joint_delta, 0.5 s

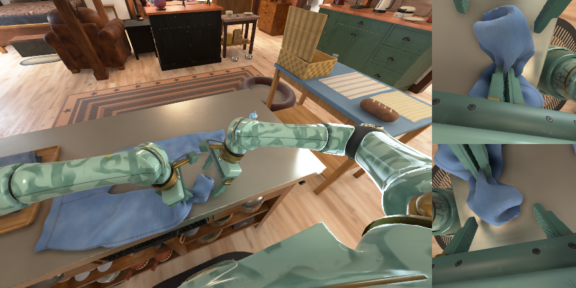R joints 58 48 -72 121 96 -78 -1, 374 -99 939, 1 48 -88, 100 -1 0, 93. L joints 80 23 -98 114 93 -77 24, 355 -16 934, 0 -31 -95, -100 1 0, 5. Torso joints 369. Base. Head -20 49. Camera 128 -27 1409, 62 -23 -75, -34 -94 0

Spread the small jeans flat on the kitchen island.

R489478492486474507505500 L500500500500500500499495 B500500500 E500499
